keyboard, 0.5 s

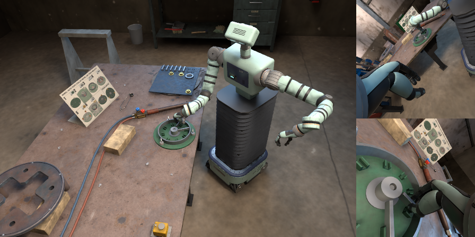R -85 1306 1404, 3 99 10, -82 -3 57, 3, tips 13 31 104, 19 46 105, 3 47 104. L 491 1119 997, 0 100 0, 98 0 -21, 19, tips 13 -24 104, 18 -56 106, 3 -55 105. Base. Camera 1361, -4 67 74, 100 7 0

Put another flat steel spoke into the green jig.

R> d1 f19 w2 k1 j1 x3
